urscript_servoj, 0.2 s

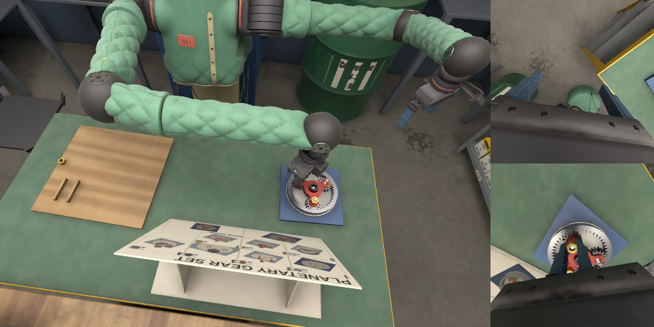R joints 101 -7 -90 77 -79 90 -142, 686 362 70, 0 1 -100, -72 69 0, 18. L joints 128 99 -103 112 -86 115 -135, 494 704 129, 0 0 -100, 50 -87 0, 110. Torso joints 480. Camera 1044 203 746, -50 -1 -86, -4 100 2
servoj([1.7666, -0.1210, -1.5786, 1.3514, -1.3806, 1.5696, -2.4752]) # right
rq_move(213) # right
servoj([2.2346, 1.7196, -1.8016, 1.9634, -1.4975, 1.9985, -2.3478]) # left
rq_move(0) # left
set_torso([0.480])

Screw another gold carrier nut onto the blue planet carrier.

servoj([1.7628, -0.1211, -1.5818, 1.3518, -1.3839, 1.5668, -2.4753]) # right
rq_move(255) # right
